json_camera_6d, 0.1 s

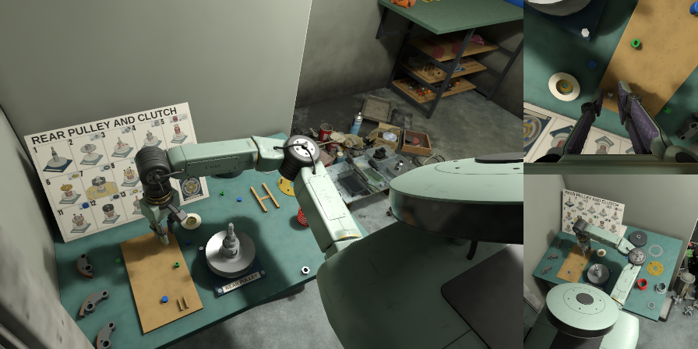R -260 156 945, -7 71 70, -60 53 -59, 23. Base. Camera 1699, 7 -70 -71
{"arm": {"position": [-0.260, 0.156, 0.945], "rotation": [0.795, 0.467, -0.387, -0.602, 0.532, -0.595], "gripper": 0.023}, "base": [0.000, 0.000, 0.000]}

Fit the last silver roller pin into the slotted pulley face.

{"arm": {"position": [-0.261, 0.165, 0.956], "rotation": [0.795, 0.467, -0.388, -0.603, 0.532, -0.594], "gripper": 0.023}, "base": [0.000, 0.000, 0.000]}
